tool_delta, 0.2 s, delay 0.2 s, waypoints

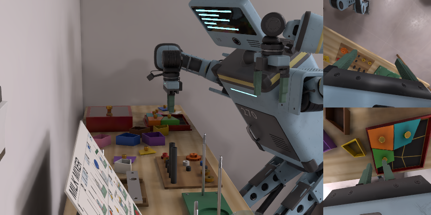R 40 445 1976, 0 100 0, -15 0 99, 30. L 323 278 1433, 0 100 0, 42 0 -91, 110. Base. Camera 537, 0 22 98, 100 -1 0

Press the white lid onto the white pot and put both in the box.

R500500500499500500500 L500501500 B517549485
